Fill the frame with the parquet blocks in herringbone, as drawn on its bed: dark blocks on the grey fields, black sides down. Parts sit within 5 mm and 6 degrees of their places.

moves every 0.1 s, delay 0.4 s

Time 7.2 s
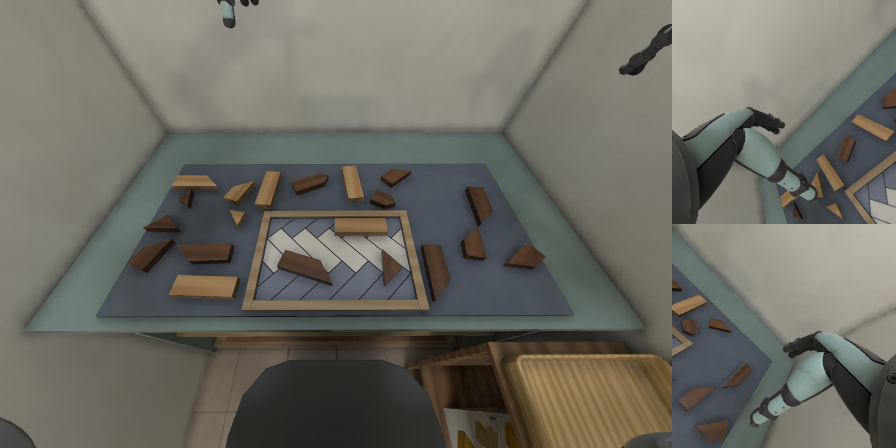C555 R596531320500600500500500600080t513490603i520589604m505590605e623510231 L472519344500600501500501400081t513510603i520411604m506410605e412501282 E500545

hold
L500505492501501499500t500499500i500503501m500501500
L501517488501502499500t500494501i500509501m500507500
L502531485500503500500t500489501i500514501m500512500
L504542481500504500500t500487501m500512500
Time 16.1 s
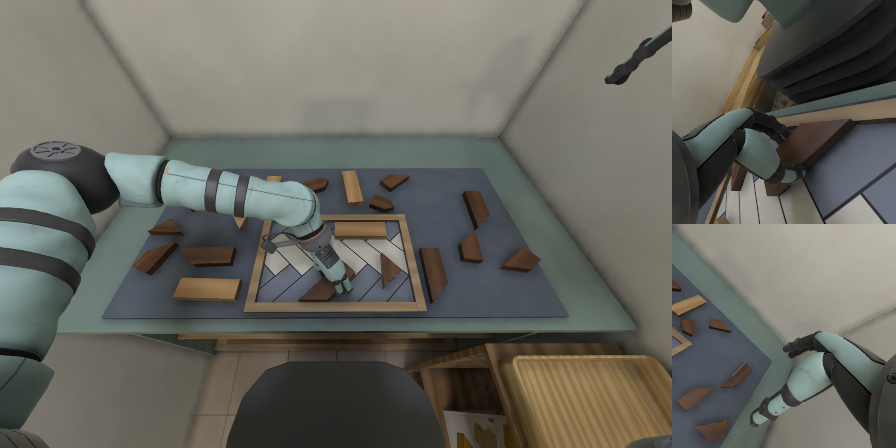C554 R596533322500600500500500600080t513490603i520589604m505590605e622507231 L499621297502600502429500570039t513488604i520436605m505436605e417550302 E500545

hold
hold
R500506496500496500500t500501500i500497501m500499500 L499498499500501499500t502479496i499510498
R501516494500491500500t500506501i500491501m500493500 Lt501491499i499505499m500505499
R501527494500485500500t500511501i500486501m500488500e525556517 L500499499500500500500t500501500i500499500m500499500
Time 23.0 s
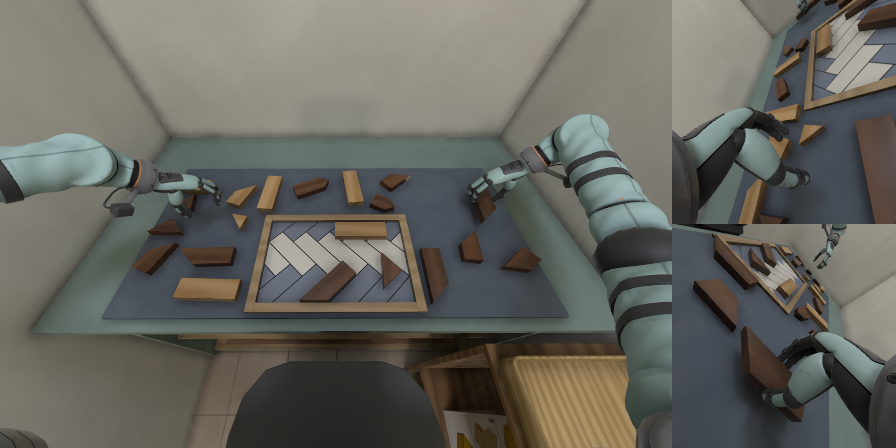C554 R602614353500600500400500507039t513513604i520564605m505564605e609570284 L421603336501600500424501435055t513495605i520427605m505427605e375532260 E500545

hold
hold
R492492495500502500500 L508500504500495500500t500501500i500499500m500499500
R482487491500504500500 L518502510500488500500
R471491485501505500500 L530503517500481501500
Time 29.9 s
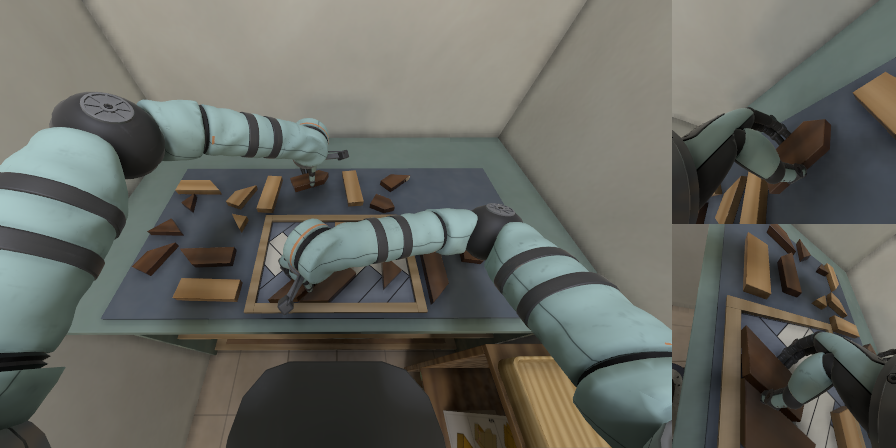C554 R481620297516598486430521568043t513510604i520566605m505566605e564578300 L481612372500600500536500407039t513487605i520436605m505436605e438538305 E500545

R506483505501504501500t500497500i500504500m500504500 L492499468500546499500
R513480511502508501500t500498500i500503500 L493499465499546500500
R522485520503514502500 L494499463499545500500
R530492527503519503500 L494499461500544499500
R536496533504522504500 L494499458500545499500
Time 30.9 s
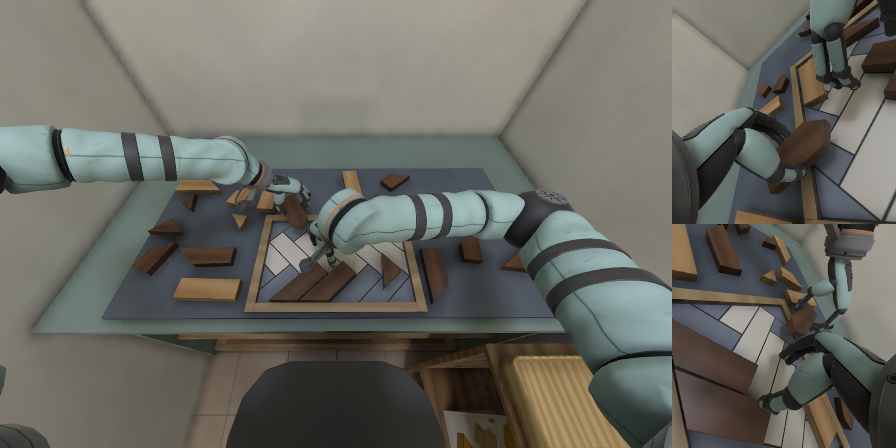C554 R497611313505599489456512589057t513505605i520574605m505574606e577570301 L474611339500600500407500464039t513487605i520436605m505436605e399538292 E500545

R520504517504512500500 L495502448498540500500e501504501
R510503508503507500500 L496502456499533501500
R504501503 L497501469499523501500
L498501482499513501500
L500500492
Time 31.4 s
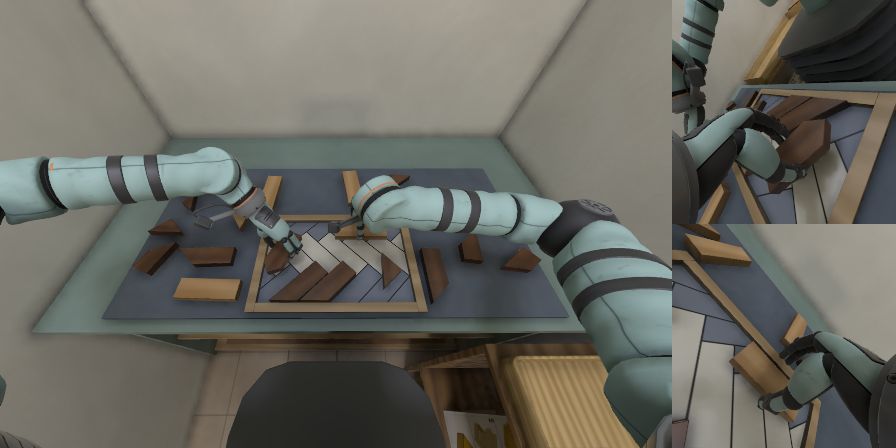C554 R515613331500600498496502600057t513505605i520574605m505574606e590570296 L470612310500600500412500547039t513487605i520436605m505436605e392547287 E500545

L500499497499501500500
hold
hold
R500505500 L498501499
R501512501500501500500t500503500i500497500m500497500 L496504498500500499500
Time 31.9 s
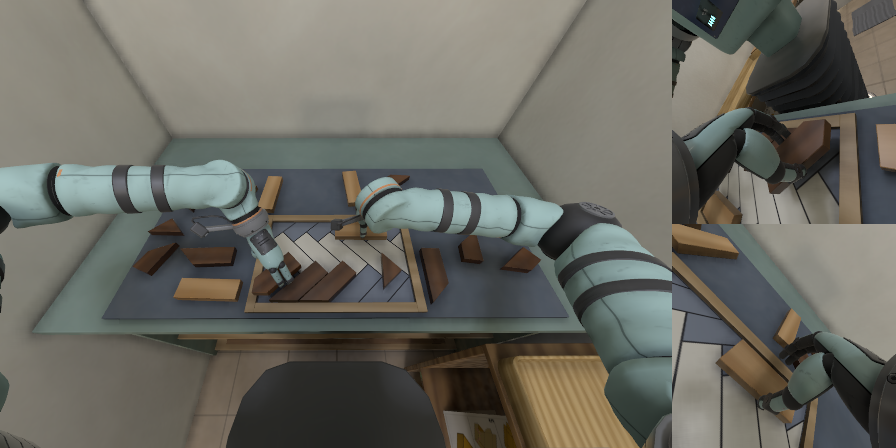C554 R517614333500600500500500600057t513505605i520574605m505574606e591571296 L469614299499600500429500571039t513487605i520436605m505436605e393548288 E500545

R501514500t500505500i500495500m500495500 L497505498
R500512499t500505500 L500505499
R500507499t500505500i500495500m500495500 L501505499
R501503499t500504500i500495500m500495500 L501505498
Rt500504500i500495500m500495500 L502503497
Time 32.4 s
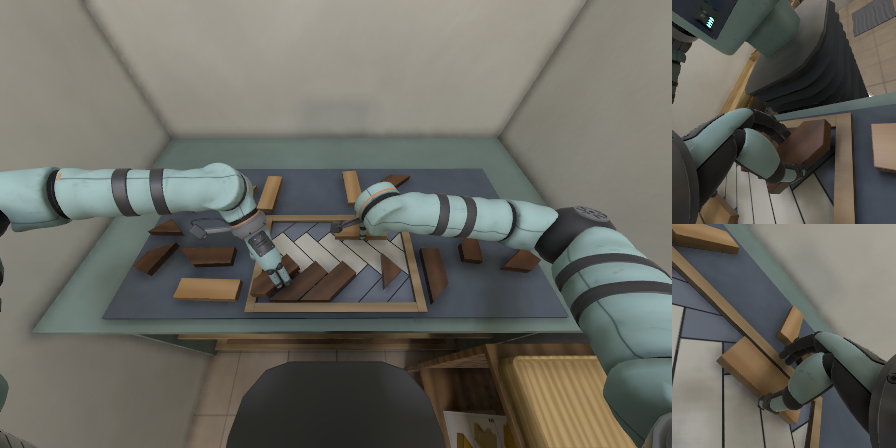C554 R517618334500600500500500600055t513506605i520573605m505573606e591573295 L468615299500600499429501571039t513487605i520436605m505436605e392549287 E500545

Rt500504500i500495500m500495500 L503501497
Rt499500500i500499500m500499500 L502500497498500498500
Rt500509499i500497500m500496499 L501501499496500496500
Rt501517497i499493499m500493498 L499502501494500494500
R500498499t502523495i499490498m500490497 L498502501493501493500
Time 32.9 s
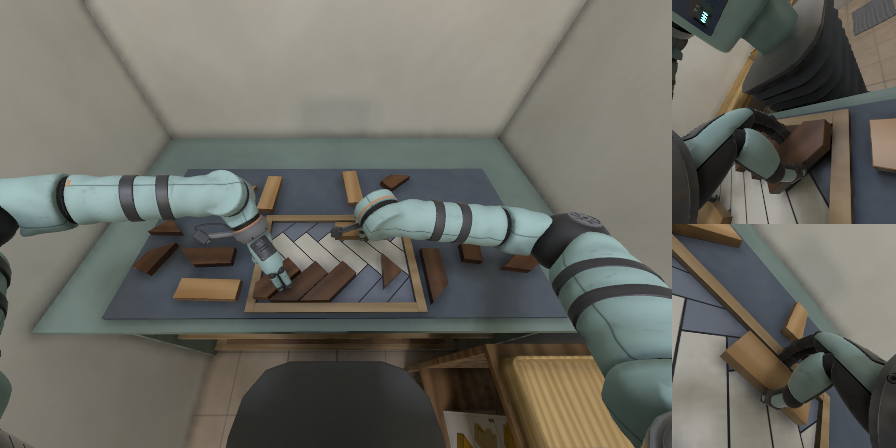C554 R517621334500600500500500600042t513511605i520566605m505566606e591576294 L468618298500600499429501571039t513487605i520436605m505436605e392551287 E500545

R500495499 L498502500495500495500
R500490499t502522495i499488497m500488496 L498500499498500497500
R500485499i499488498
R500482498m500488497 L500498498500500500500
R501485498t502523495
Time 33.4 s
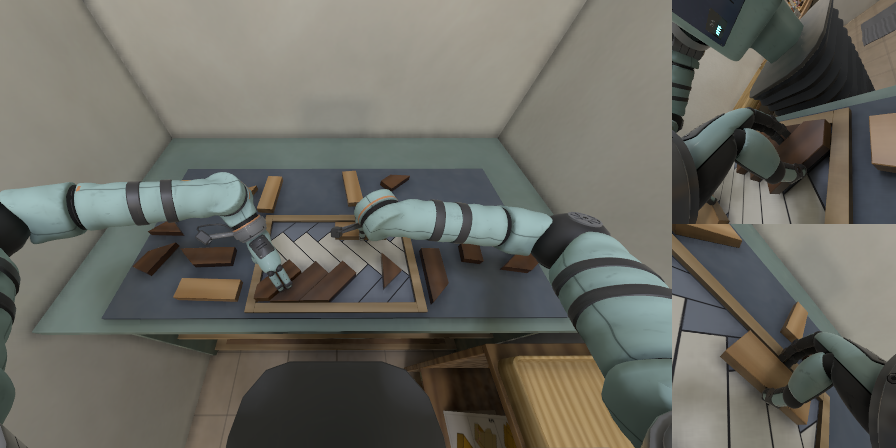C554 R517621334500600500500500600039t513513604i520565605m505565605e591576294 L468620298510599489431514571039t513487605i520436605m505436605e392555286 E500545

R501491499
hold
hold
hold
R500498499 Lt501488498i499506499m500506499
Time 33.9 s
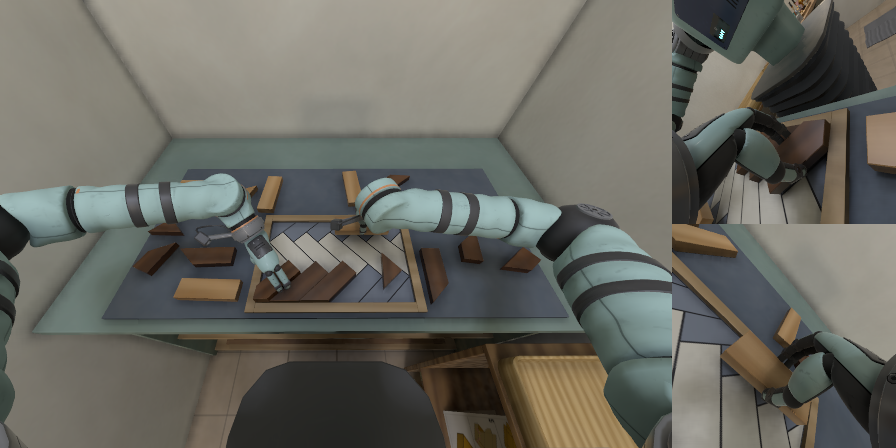C554 R517615333500600500500500600039t513513604i520564605m505565605e591572295 L468620298511599488431516570039t513487605i520436605m505436605e391556285 E500545

Lt500499500i500501500m500501500
Lt500501500i500499500m500499500
Lt500501500i500498500m500498500
L500497499t500501500i500498500m500498500
R500497499500499500500 L500494499t500502500i500497500m500497500
R496492497500493500500 L501491499t500506500i500493500m500493500
R491488496500486500500 L500489500t500502500i500497500m500497500
R485491494500477500500 L498484508500497501500t500504500i500495500m500495500
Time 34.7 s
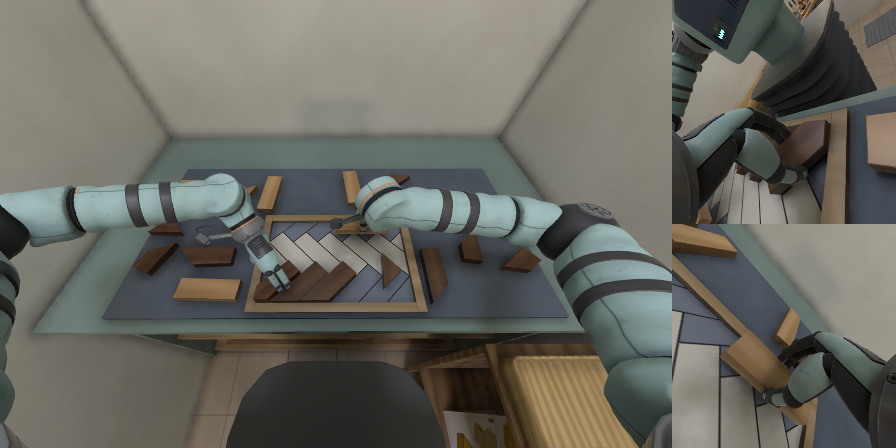C554 R517614334500600500500500600039t513513604i520564605m505565605e591572296 L468620298511599488431516570043t513490605i520434605m505434606e391556285 E500545

R480496492500468501500 L496480518501494501500
R476498491500461501500 L493485531502490501500e501489502
R473499490500457500500 L490492542502486502500e505493505
R472499490500456500500 L488496551502483503500e508498507
R472498490499456501500 L487498556503482504500e510505508
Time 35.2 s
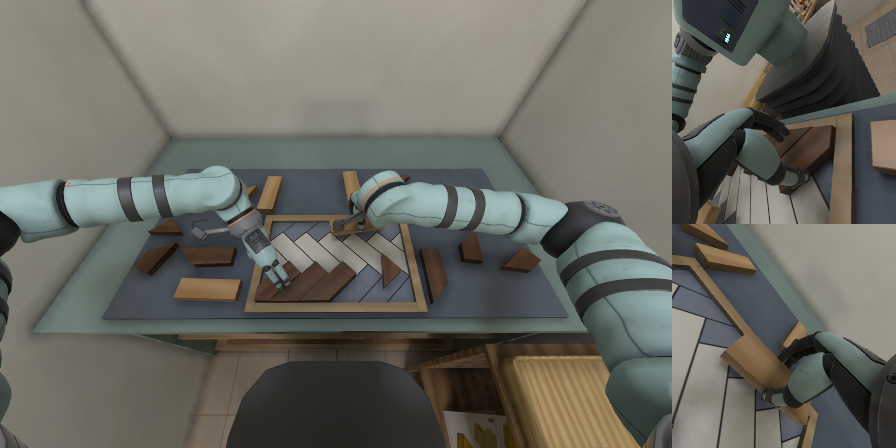C554 R513611332501600500479500598039t513513604i520564605m505565605e592571296 L467615300511599488429516569052t513493605i520429605m506429606e391553285 E500545

R472499490499456501500 L487498558503481504500e513513510
R471499490499456501500 L487499559503481504500e517521512
R471500490499455501500 L487502559503481504500e522522514
R472500490500455501500 L487503557503481504500e528519517
R472500490500456500500 L489503550502483504500e531515516
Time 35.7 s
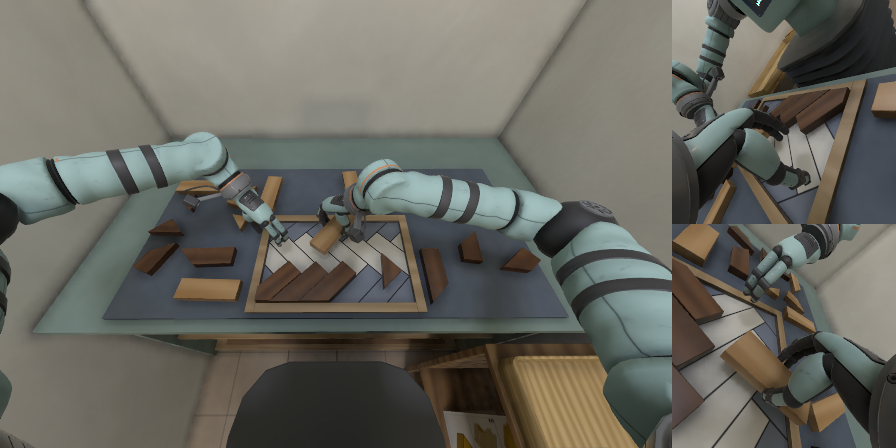C554 R498611327501600500415501553039t513513604i520564605m505565605e589571297 L461611325509599494413510548056t513495605i520426605m506426606e393551288 E500545

R473500490500457500500 L491503539502486504500e531510515
R477501490500462501500 L494503524502491503500e523505511
R481501491500470501500 L498502512502495502500
R488501494500481500500 L500501504501498501500
R495500497501490500500
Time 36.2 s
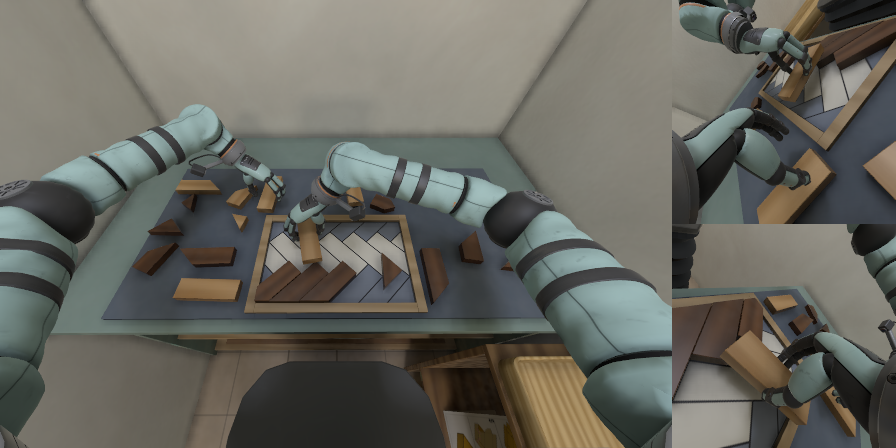C554 R483612322501600499404501471039t513513604i520564605m505565605e570571302 L454612356503600499401503516056t513495605i520426605m506426606e406560295 E500545

R499500498501496500500
hold
hold
hold
R501500499 L501506498
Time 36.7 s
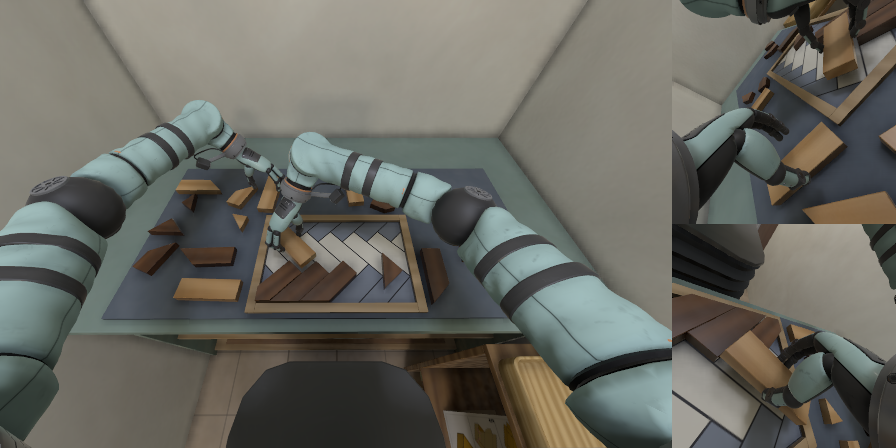C554 R474614319501600499429500429039t513513604i520564605m505564605e551570302 L452614364501600500400501507056t513495605i520426605m506426606e413561298 E500545

R501503500501500501500 L502513499t500498500i500502500m500503500
R501505500 L502514499t500496500i500504500m500505500
R502507499 L501512498i500504500m500505500
R501509499 L501507498t499496500i500505500m500505500
R501510498 L501502498t499496500i500505500m500505500
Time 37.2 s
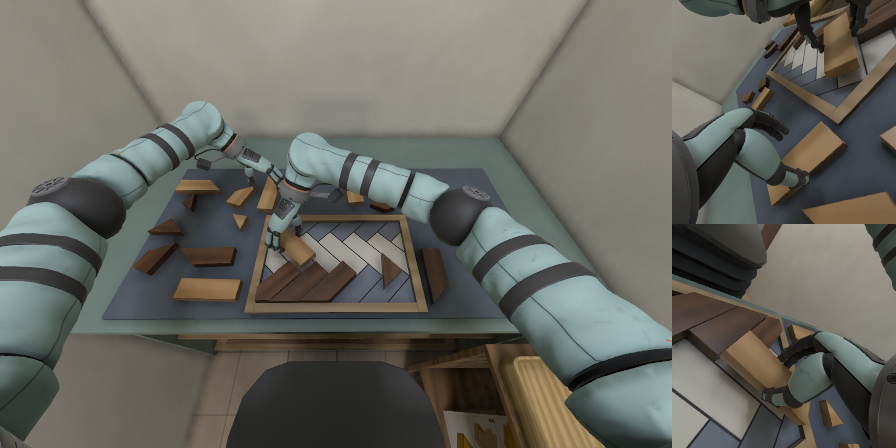C554 R473614319501600499430500429039t513513604i520564605m505564605e550570302 L452615364501600500400501507056t513495605i520426605m506426606e413562298 E500545

R501507497 Lt500496500i500505500m500505500
R500503497 Lt500496500i500505500m500506500
R500501496 L501498498t500501500i500505500m500501500
R501500496 Lt500499500i500501500m500501500
R501499497 Lt501490499i500503499m500504498
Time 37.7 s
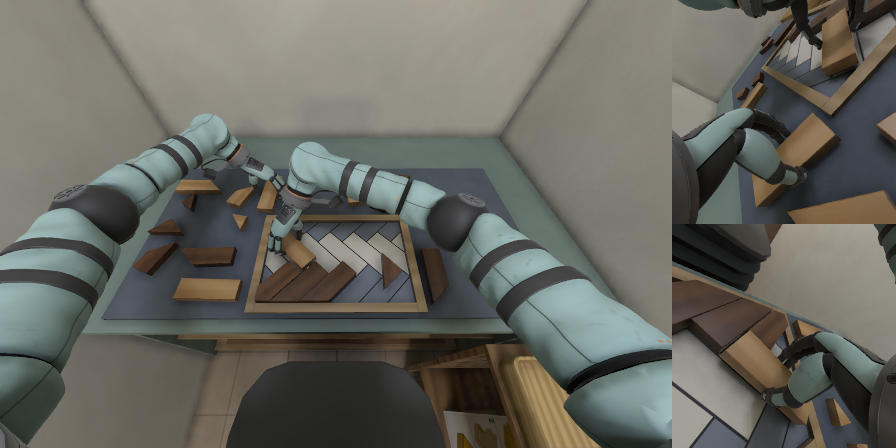C554 R473619319500600500430500429039t513513604i520564605m505564605e550573301 L452621364501600500400501507046t513491605i520432605m505433606e415565298 E500545

Lt501480497i499507499m500509497
L501495498t502476495i499510498m499511496
L501490498
L501482498t501477495i499512498m499513497
L501477498
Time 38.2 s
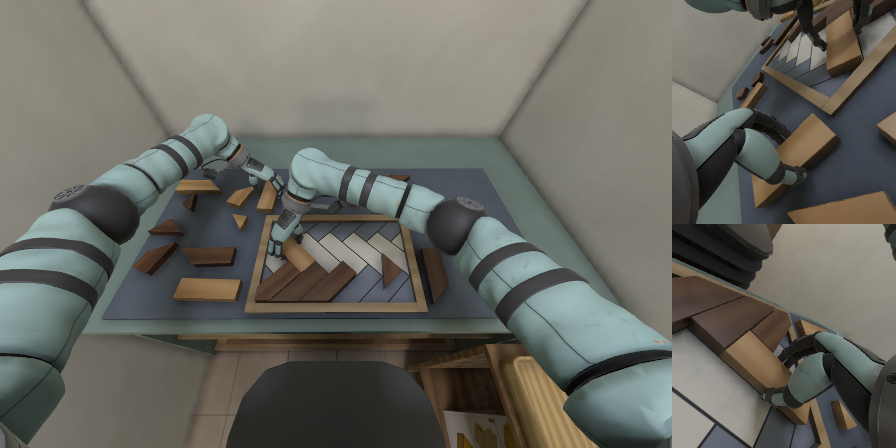C554 R473621318500600500430500429039t513513604i520564605m505564605e550575300 L452621364500600500400500507042t513490605i520436605m506436606e415565298 E500545

L501482498
L501490498
hold
hold
hold
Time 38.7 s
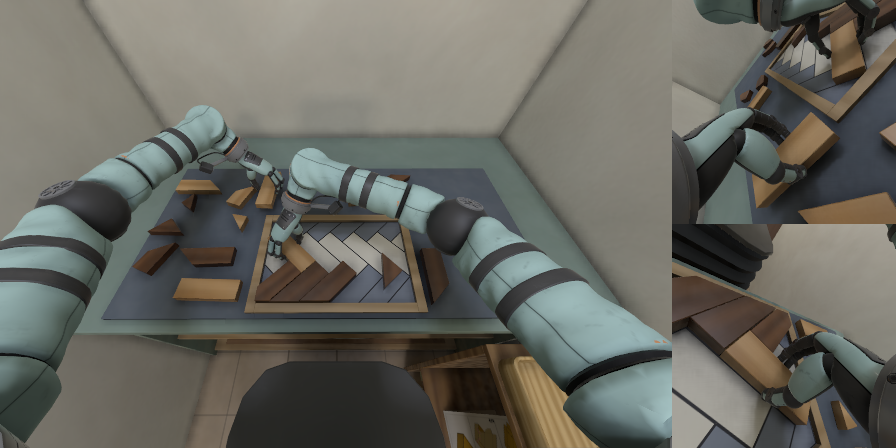C554 R473621318500600500430500429039t513513604i520564605m505564605e550575300 L452615364500600501400500507039t513488605i520436605m505436605e413562298 E500545

hold
hold
R502498498 L501497497
hold
L501498498
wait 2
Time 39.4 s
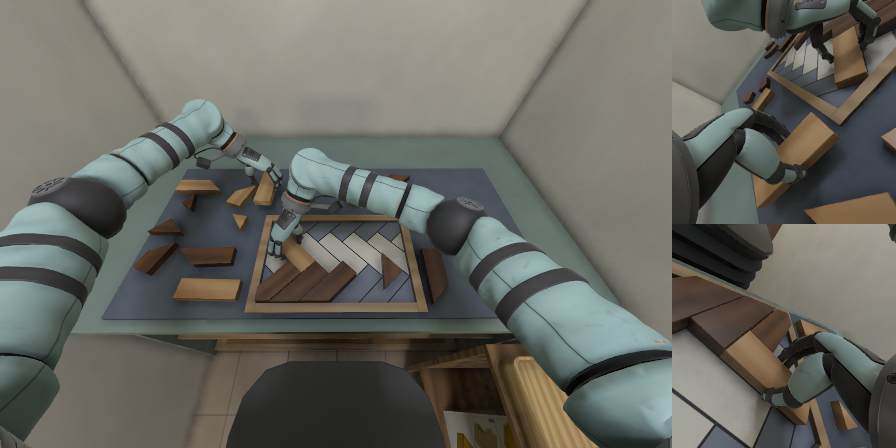C554 R473621318500600500430500429039t513513604i520564605m505564605e550575300 L452613364501600500400500507039t513488605i520436605m505437606e413562298 E500545

Rt501517497i500491499m499491498
Rt500506500i500497500m500497500
Rt500499500i500501500m500501500
Rt500499500
R501496499t500499500i500502500m500502500
R501494499t500498500i500503500m500502500
R501491499t500495500i500506500m500506500
R503488499t500498500i500503500m500503500
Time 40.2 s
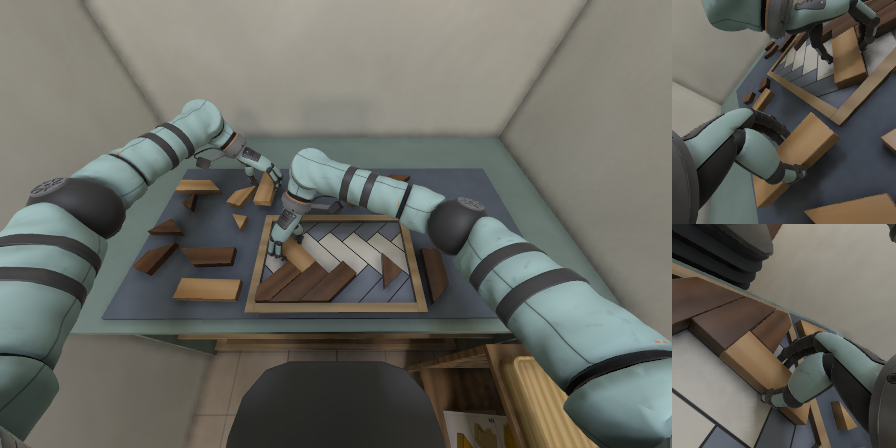C554 R473621318500600500430500429042t513511605i520565605m505566606e550575300 L452613364500600500400500507039t513488605i520436605m505437606e412562298 E500545

R509484504500504500500t500495500i500506500m500506500
R516480511500510500500i500504500
R526482520500517500500
R535487528500523500500t500499500 L503497497500499501500
R542492534500527500500 L507492492501497501500
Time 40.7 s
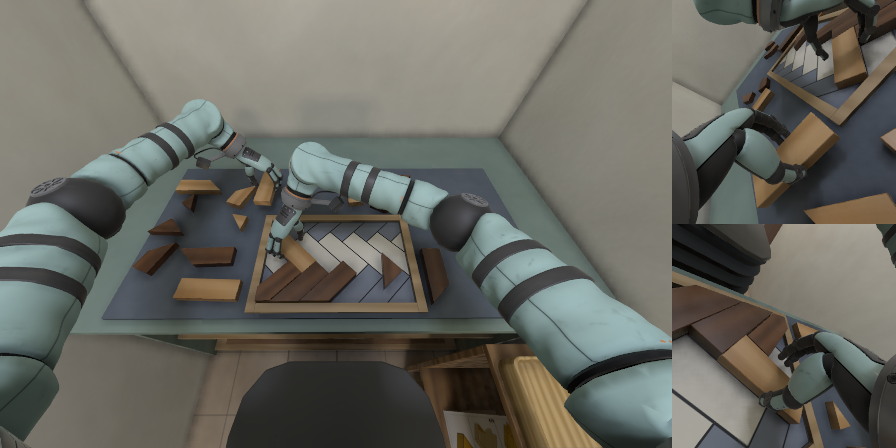C554 R474617319500600500429500429050t513508605i520570605m505570606e551573301 L452613364501600500400501507039t513488605i520436605m505437606e412562298 E500545

R546497537500529500500 L512487485501493500500
R547498537500530500500 L519490475500488500500e474492487
R548498537501531500500 L526496467500484500500
R548499538501531500500 L532498461501481500500
R547499538500531500500 L535498458501479499500
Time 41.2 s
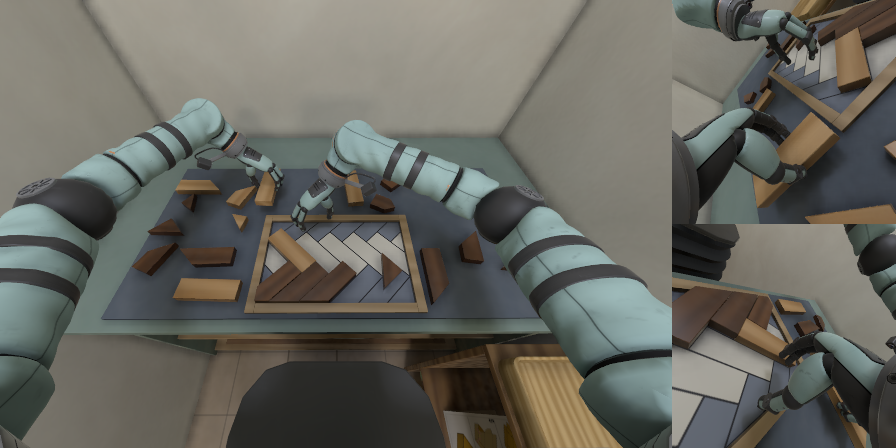C554 R491610333500600500407500463057t513504605i520574605m505574606e568570302 L454611362500600501400500503039t513488605i520436605m505437606e410561297 E500545

R547500538500531500500 L536499456500478499500
R547502538501531500500 L537500456500478499500
R547502539501531500500 L537501456500478499500
R545502537501530499500 L536502457500479499500
R539502532501526499500 L531502463500481499500
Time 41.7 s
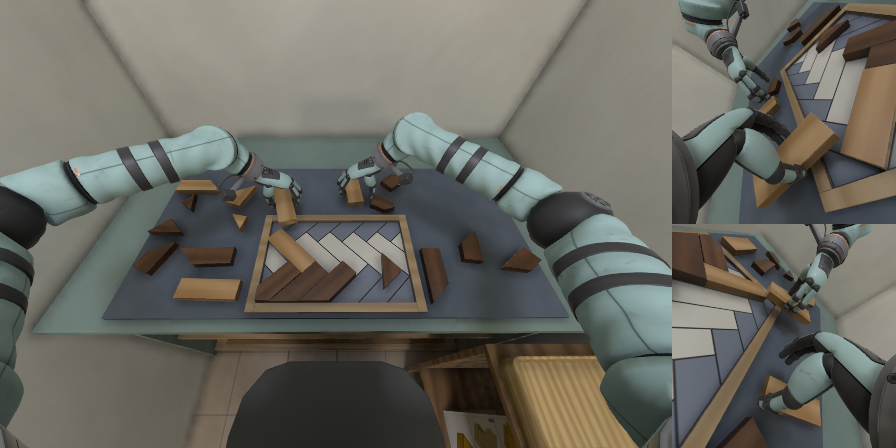C554 R517611356500600499402500522057t513504605i520574605m505574606e587568298 L470610343498600502405499469039t513488605i520436605m505437606e395555289 E500545

R531502525501521499500 L524503471500484499500
R519502516501514499500 L516502481500490499500
R509501508501507500500 L508501489500495500500
R503500502501503500500 L503500495500498500500
hold
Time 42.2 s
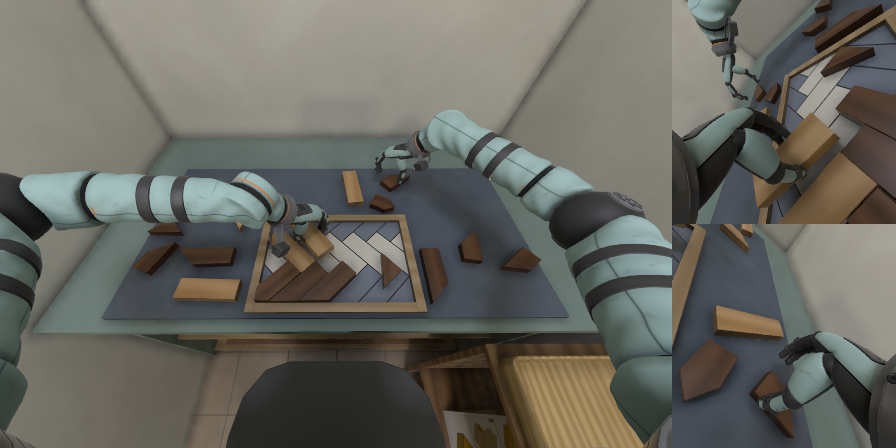C554 R541613376500600500428500570057t513504605i520574605m505574606e593566296 L488612321498600502424500435039t513488605i520436605m505437606e398553292 E500545

hold
L499499499
hold
R498498499
R497498499
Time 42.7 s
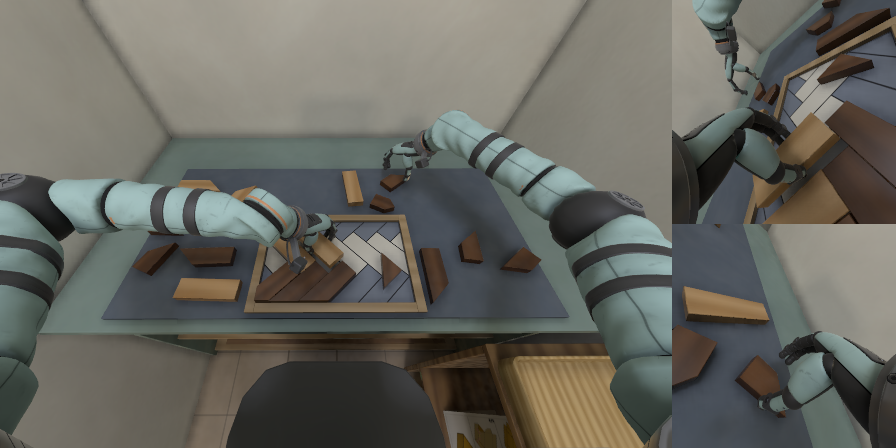C554 R546614379500600501436499577057t513504605i520574605m505574606e593566296 L492613318499600503429501430039t513488605i520436605m505437606e402557294 E500545

hold
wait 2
R501506499 L499501499t500477495m500512496
R501514500499499500500t500502500i500498500m500497500 L498504500500499501500
R500515501t500504500i500495500m500495500 L499505500
R500512500t500504500m500495500 L500505499
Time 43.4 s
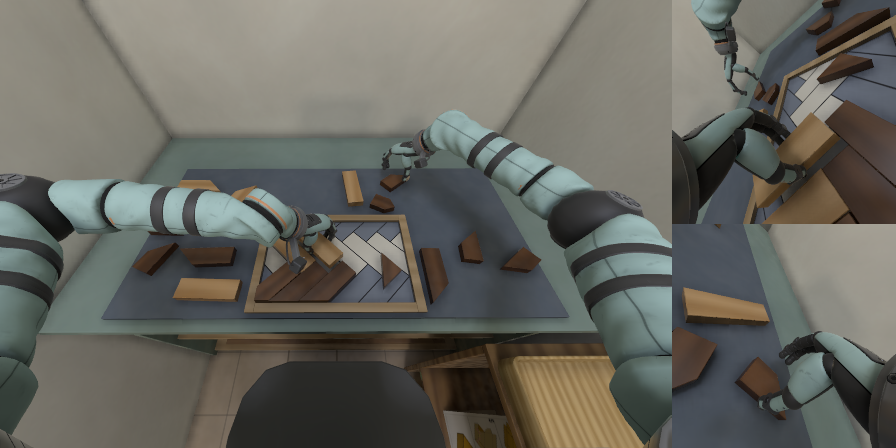C554 R545614380500600501436499577057t513504605i520574605m505574606e593566296 L492613317499600502429501430039t513488605i520436605m505437606e402557294 E500545

R500507498t500504500i500495500m500495500 L500505498
R500502498t500504500i500495500m500495500 L500504498
Rt500504500i500495500m500495500 L500502497
Rt500504500i500495500m500494500 L500501496499500500500
Rt500499500i500495500m500497500 L501501497497500502500
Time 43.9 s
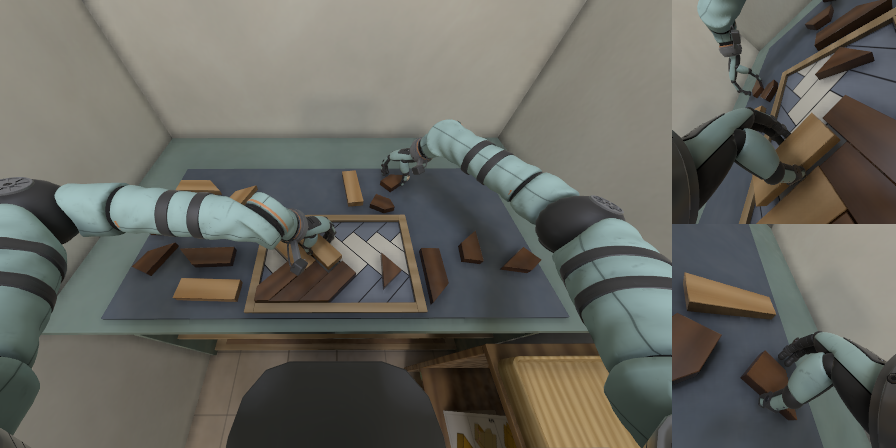C554 R545620380500600500435500576050t513507605i520570605m505570606e590569296 L491616318498600502429500429039t511488605i520437605m505437606e402558294 E500545

Rt500503500i500498500m500498499 L502501499495500505500
Rt500513498i499496499m500495498 L503502501492500508500
Rt501522496i499493498m500492497 L503503502490500510500
R500495498t502524495i499490498m500490497 L502501502493500507500
R500490498t502523495i499488498m500488497 L501499500497500503500t503477495
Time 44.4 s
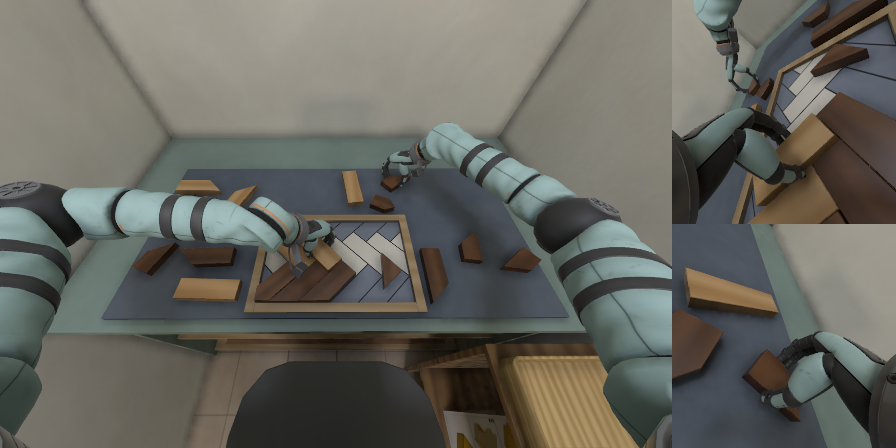C554 R545621380500600500435500576042t513510605i520564606m505564606e590570297 L491619317497600500429498429039t511488605i520437605m505436606e403560294 E500545

R499483498
R499480498
R499485498m499488497 L500498499500500500500
R500491499 L500498499
R500495499
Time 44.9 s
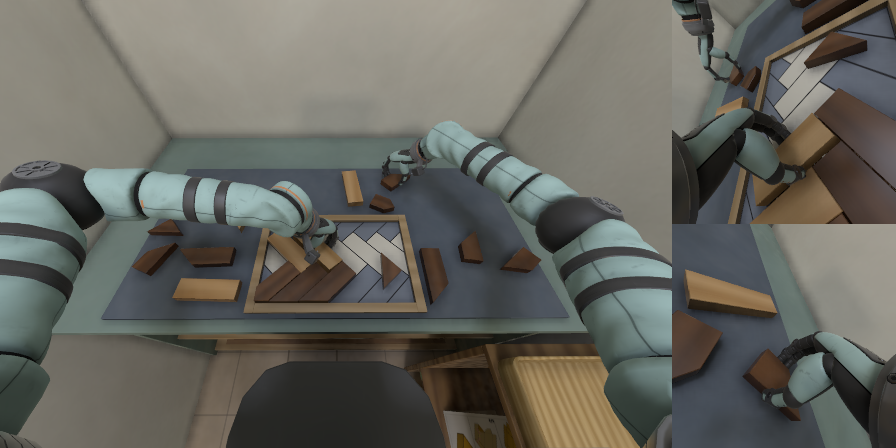C554 R545620380500600500435500576039t513512604i520564605m506564605e590569296 L492620317484598487431480431039t511488605i520437605m505436606e410555298 E500545

R500497499
hold
hold
hold
hold
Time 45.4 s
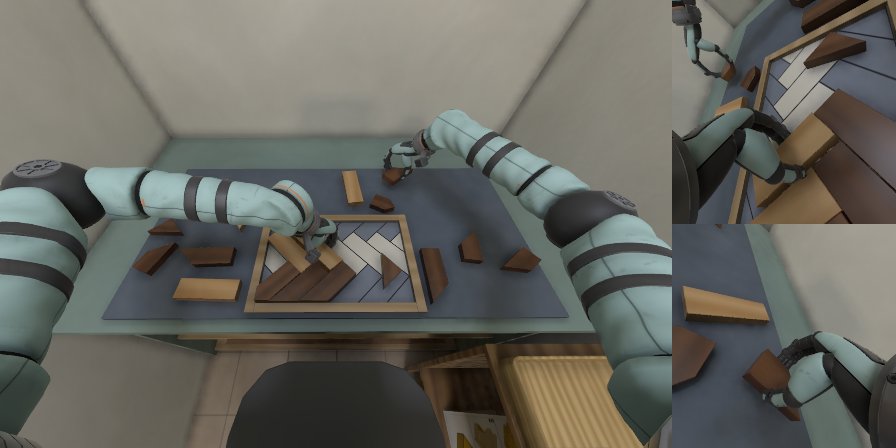C554 R545614380500600500435500576039t513512604i520564605m505564605e592566297 L492620317484598487431479431039t512488605i520437605m505437606e411555299 E500545

L499499500
hold
L499498499
L499498499
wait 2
Lt501488498i499506499m500506498
R498497497 L500498499500501500500t499500500i500501500m500501500
R492492492 Lt500501500i500499500m500499500
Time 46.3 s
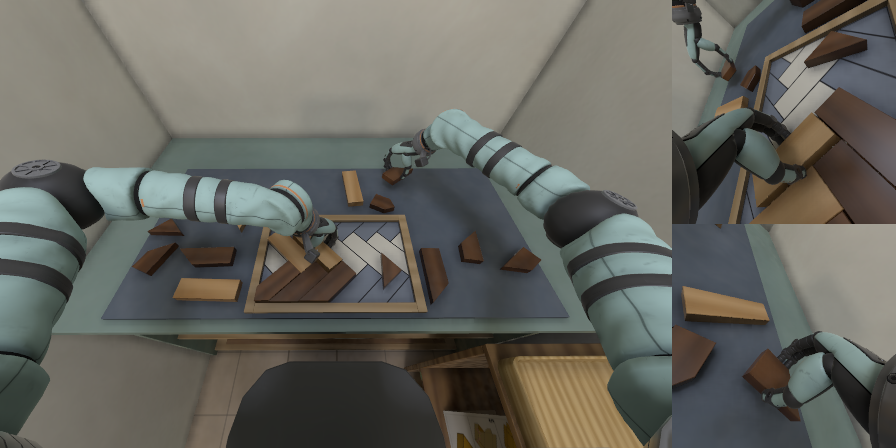C554 R545614380500600500435500576039t513512604i520564605m505564605e591566297 L492620318484598487431479431039t512488605i520437605m505437606e410555298 E500545

R485488486 Lt500501500i500498500m500498500
R474491477500499500500e505494499 L499496498500499500500t500501500i500497500m500497500
R464496468500498500500e504495499 L499494498t500502500i500497500m500497500
R457498463500497500500 L500492499t500506500i500492500m500492500
R452498460500497500500 L498490499t500504500
R451499458500497500500 L490492501501500500500i500495500
R450499458500497500500 L480494503501501499500
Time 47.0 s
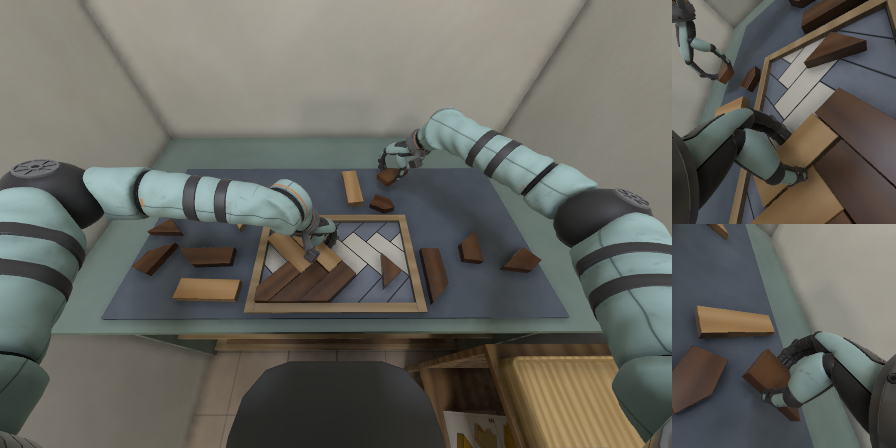C554 R538611374500600500435500576039t513512604i520564605m505564605e594564296 L492620318484598487430479431044t512490605i520435605m506435606e410555298 E500545

R450500458500498500500 L466493506502501498500
R452502459500498500500 L453491509502501497500
R458502464500498500500 L444490511502502497500
R467502471500498500500 L439489511503502497500
R479502481499498500500 L438489512503501497500
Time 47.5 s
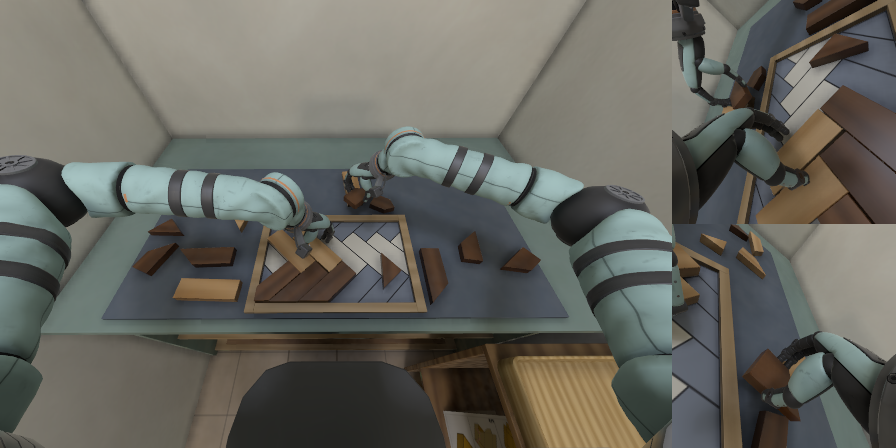C554 R513611353501600501431500572039t513512604i520564605m505564605e591564297 L487616319485598488430480431056t512495605i520427605m506427606e406552296 E500545

R490502490 L438489512503501497500
R497500496 L438489512503502497500
L438489513503502497500
L439489513503502497500
L440488512503502497500
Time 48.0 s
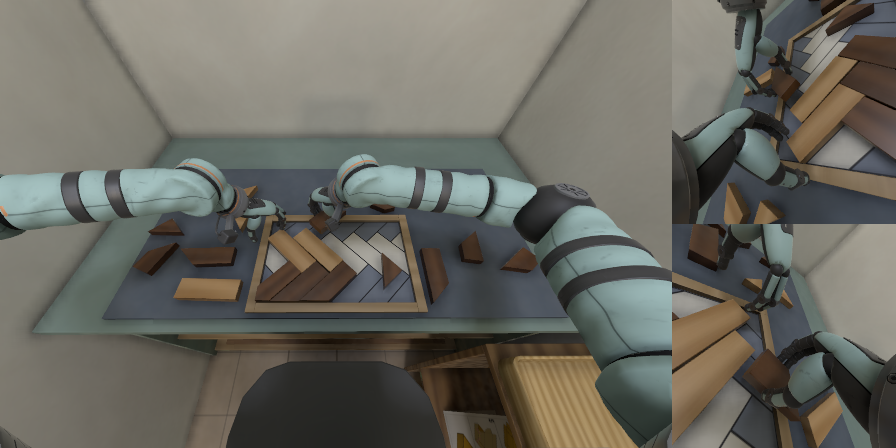C554 R493613336501600501429500570039t513512604i520564605m505564605e581567301 L457611325491599493427489432056t512495605i520427605m506427606e383546277 E500545

L448490510502502497500
L459492508502502498500
L474494505501501499500
L487496502
L496497500501500500500
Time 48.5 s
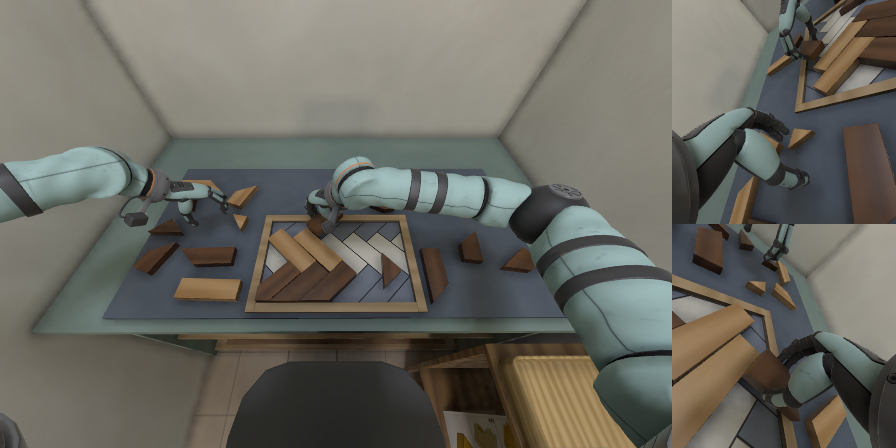C554 R492614335501600500428501570039t513512604i520564605m505564605e580567301 L422606333498600499425498434056t512495605i520427605m506427606e372540257 E500545

hold
hold
hold
hold
R502499499
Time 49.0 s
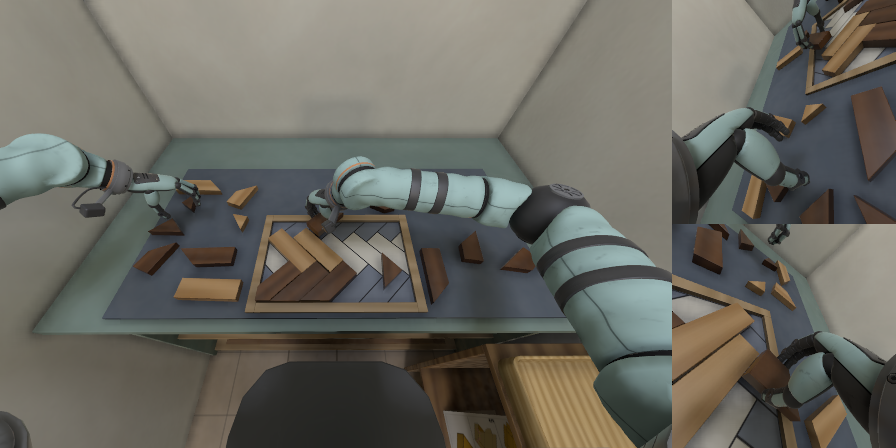C554 R492614335501600500428501570039t513512604i520564605m505564605e581567301 L409604336501600501424501435056t512495605i520427605m506427606e371540254 E500545

L503499499
hold
hold
hold
R503501501501500500500
R504504502
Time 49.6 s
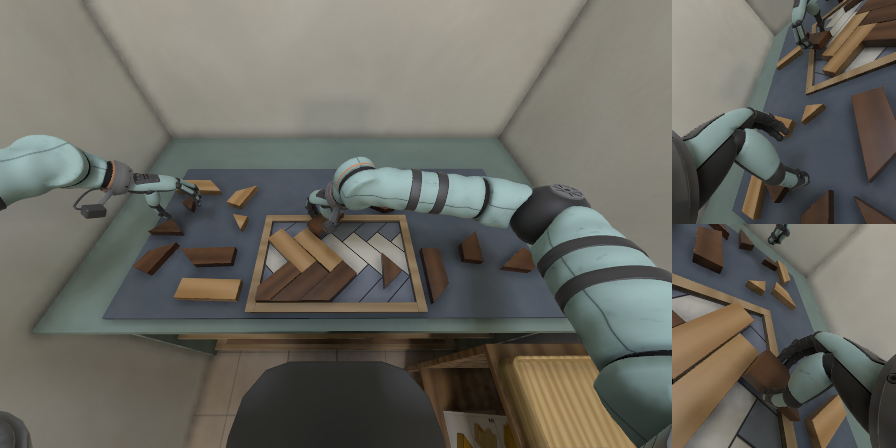C554 R492614335501600500428501570039t513512604i520564605m505564605e581567301 L409604336501600501424501435056t512495605i520427605m506427606e371540254 E500545

R503506501
R501507500
R500509499
R500510499
R499507500
R498504500
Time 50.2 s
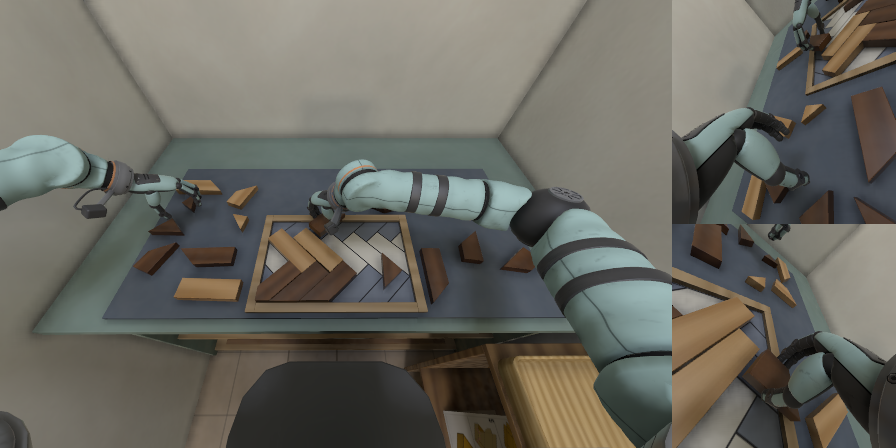C554 R493616336501600501428500570039t513512604i520564605m505564605e581569300 L409604336501600501424501435056t512495605i520427605m506427606e371540254 E500545

R498502499
R498500499
R498499500
hold
hold
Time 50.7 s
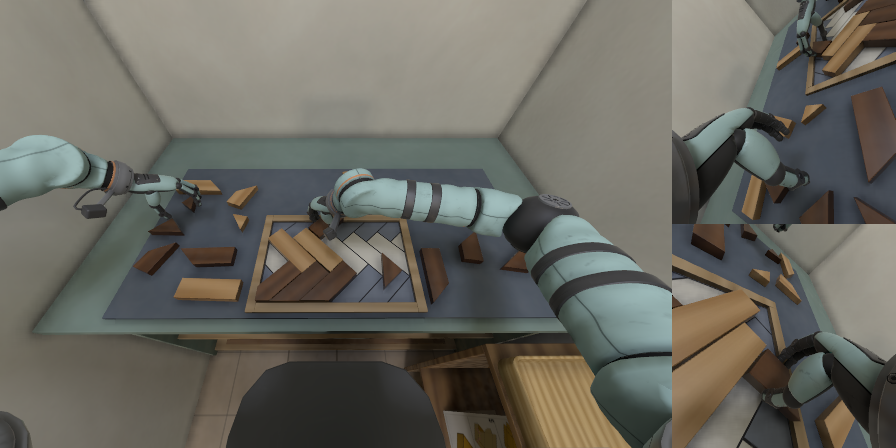C554 R492621337501600501428500570039t513512604i520564605m505564605e580572300 L409604336501600501424501435056t512495605i520427605m506427606e371540254 E500545

hold
R501498499500501500500t500512498i500494499m500494498 L496500493500507500500i500499500m500499500
Rt499500500i500499500m500499500 L491503487500516500500
Rt500499500i500501500m500501500 L486507480500526500500t501501500e499505501
Rt500499500i500502500m500502500 L481511473500535501500e500506501
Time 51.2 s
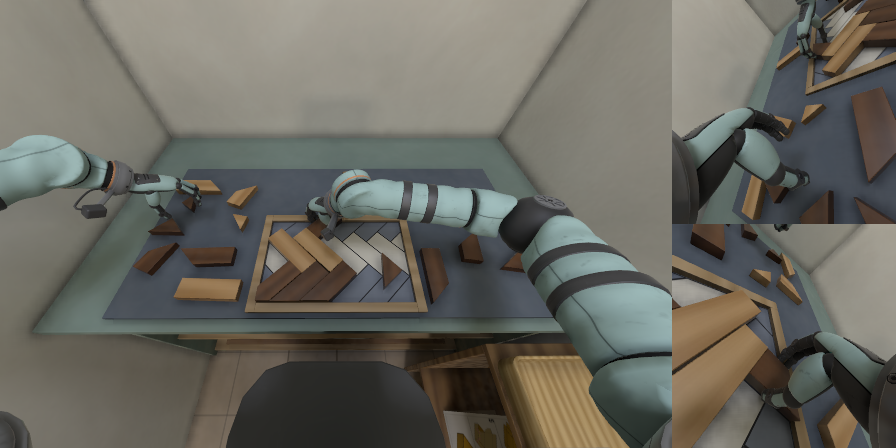C554 R491622337501600501428500570039t513512604i520564605m505564605e579572300 L409604336501600501424501435056t512495605i520427605m506427606e371540254 E500545

R501496499t501499500i500503500m500503500 L476513467500542501500
R501494499t500498500i500503500m500503500 L475514465500545500500
R501491499t500494500i500507500m500508500 L477511469500540500500
R502490499t500496500 L482508474499533501500e501514504
R510492499500499500500m500505500 L489505482499522501500
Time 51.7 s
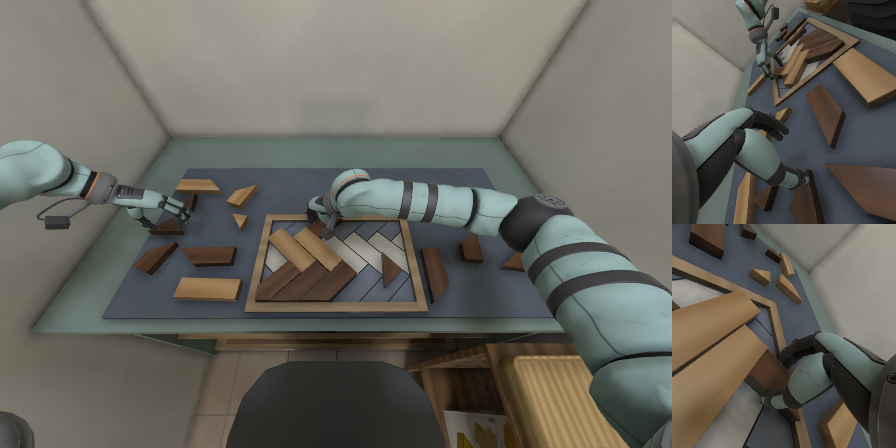C554 R491621337501600501429500570043t512509604i520565605m505565606e579572300 L401608326500600501403501476057t513496605i520426605m506426606e371542253 E500545

R520493498 L494504490500511501500
R533493499 L499501496500504501500
R544492499500499500500 L501499498499501501500
R552490498500498500500
R557489498
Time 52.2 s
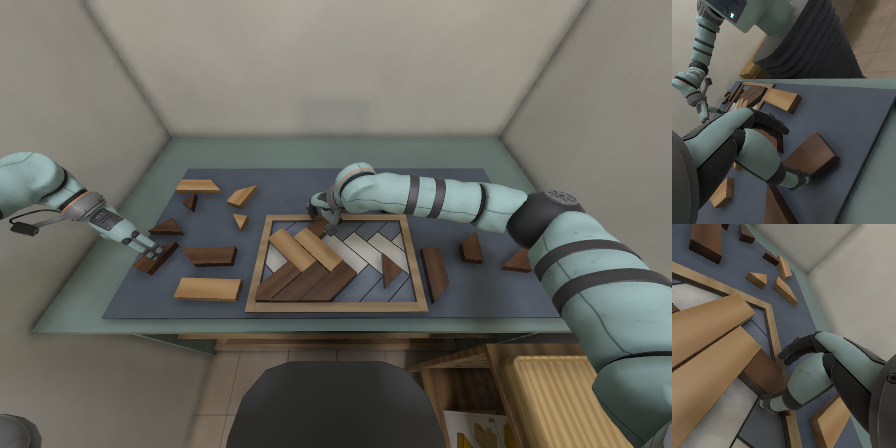C554 R494617337501600501428500570055t513505604i520572605m506573606e581570300 L392614313502600501406501535057t513496605i520426605m506426606e371547254 E500545

R559489499499499500500
R559489499499498500500
R559489499
R559489499499498500500
R559490499
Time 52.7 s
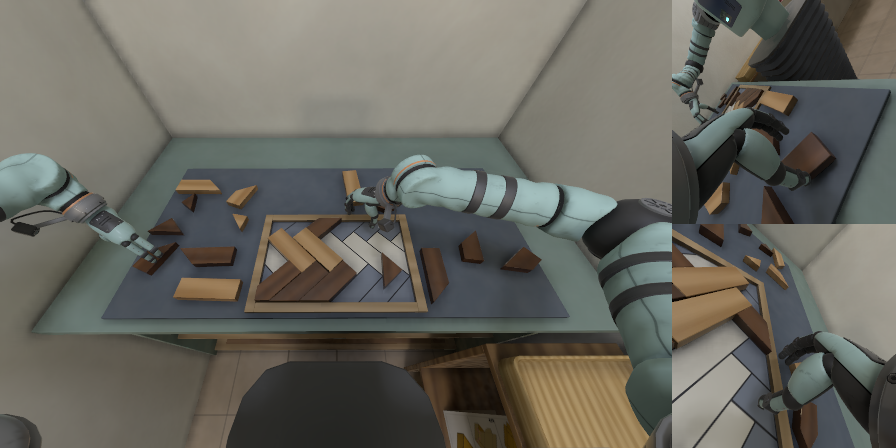C554 R520613336501600502427500568055t513505604i520573605m506573606e602565291 L391615312501600500407501537057t513496605i520426605m506426606e371548255 E500545

R559490499500499500500
R559489499500499500500
R557489499499498500500
R550491499
R540492499500499500500
